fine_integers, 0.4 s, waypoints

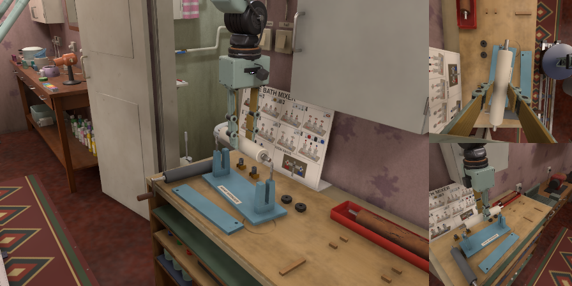R 817 70 205, 0 0 -100, -98 18 0, 41. Base. Camera 151 -632 591, 58 72 -38, 78 -62 0
81745,7039,20527,-20170,24073,-36,4053,0,0,0

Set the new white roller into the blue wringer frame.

81639,6862,12856,-20025,24121,31,3127,7,23,0
